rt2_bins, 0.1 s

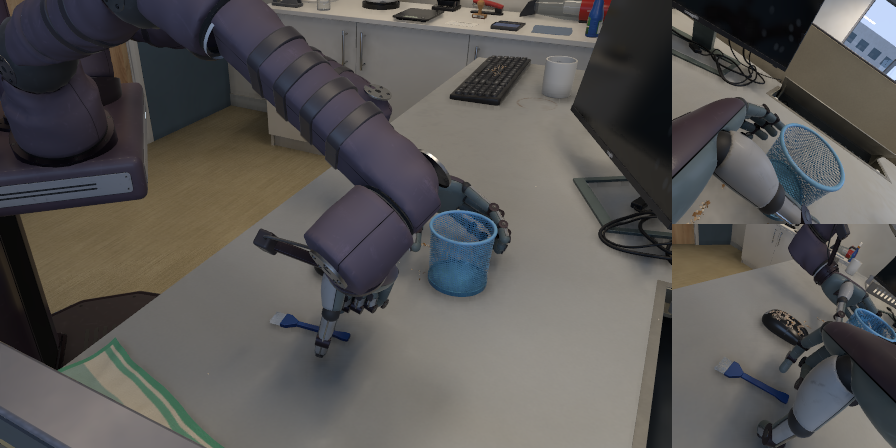R 403 -602 24, -16 18 -97, 58 81 6, 43, tips 13 -2 140, 15 77 141, 7 35 73, -9 35 63, -23 34 56. L 615 -518 58, -12 -92 -38, -99 13 0, 114, tips 16 23 138, 21 -109 141, 4 -108 141, -12 -110 136, -28 -111 118. Camera 250 -1169 510, 23 83 -50, 96 -27 0

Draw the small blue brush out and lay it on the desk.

0 130 129 145 124 125 123 68 129 129 129 128 134 128 128 128 129 128 127 130 128 127 130 129 139 134 128 128 128 0 128 128 128 128 128 128 128 128 128 128 128 128 128 128 128
